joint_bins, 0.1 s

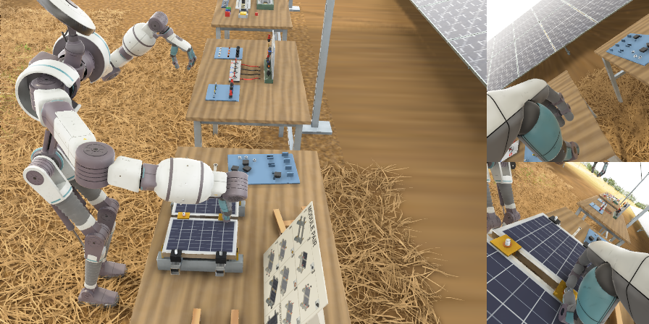R joints 103 58 -95 66 128 -81 -97, 729 -458 114, 0 -1 -100, -15 99 -1, 0, tips 24 42 133, 27 71 135, 9 53 90. L joints 4 56 49 133 69 -97 14, 445 524 290, 0 0 -100, -100 0 0, 40, tips 21 -28 153, 33 -89 155, 9 -88 155. Torso joints 503. Base. Camera 807 -1739 1232, -1 83 -56, 100 3 2

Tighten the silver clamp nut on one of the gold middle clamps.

128 137 127 142 122 154 163 0 128 126 130 127 130 130 128 128 127 128 128 128 128 128 128 128 85 128 128 128 128 128 128 128 128 128 129 128 128 128
